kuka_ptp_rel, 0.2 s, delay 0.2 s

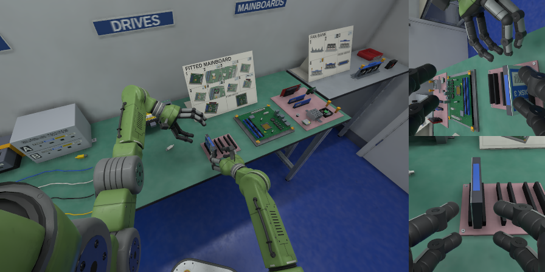R joints -20 -44 77 60 34 -43 74, 551 38 928, 70 50 -51, 59 -81 1, 34, tips 18 -25 147, 18 25 147, -18 25 147, -18 -25 146. L joints 18 11 72 14 114 -139 -24, 573 141 1046, 2 -86 -51, -25 49 -83, 82, tips 19 49 146, 18 -49 147, -18 -49 147, -18 49 147. Torso joints 730. Base. Camera 109 16 1573, 63 13 -76, 20 -98 0

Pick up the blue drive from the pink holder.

R: PTP_REL {A1 -0.90, A2 4.51, A3 -2.03, A4 -3.68, A5 -1.03, A6 1.68, A7 0.18}
R: GRIP(33.8)
L: PTP_REL {A1 0.00, A2 0.15, A3 -0.17, A4 -0.04, A5 -0.04, A6 0.04, A7 -0.05}
L: GRIP(82.0)
